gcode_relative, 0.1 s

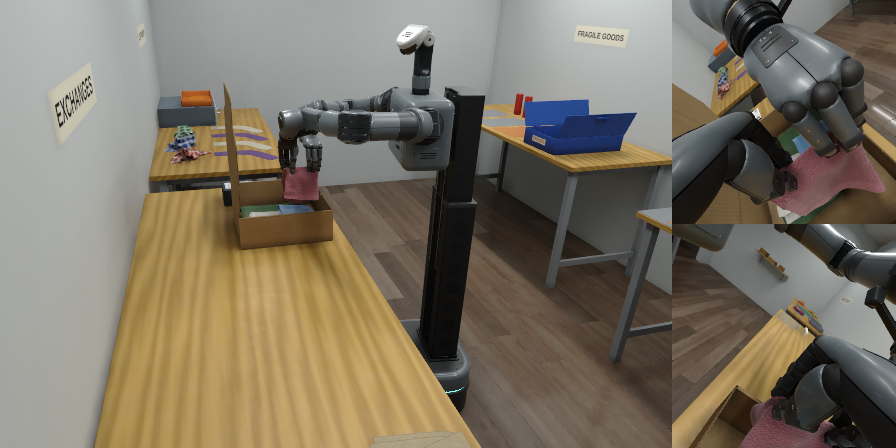R 415 -38 265, -4 25 -97, -15 96 25, 2, tips 13 31 124, 24 48 124, 6 51 127, -13 50 122. L 507 -25 266, -2 8 -100, -16 98 8, 2, tips 16 -34 124, 24 -52 125, 6 -53 126, -13 -47 121. Base. Camera 540 1792 860, -10 -91 -41, -99 10 1

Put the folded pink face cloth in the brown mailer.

T1 G91 G1 X1.7 Y-8.6 Z-9.5 A1.3 B-0.2 C0.0 S0.0
T2 G91 G1 X1.7 Y-8.5 Z-9.2 A1.2 B0.4 C0.0 S0.0
T2 M100 (middle) 0.0 1.8 -0.4
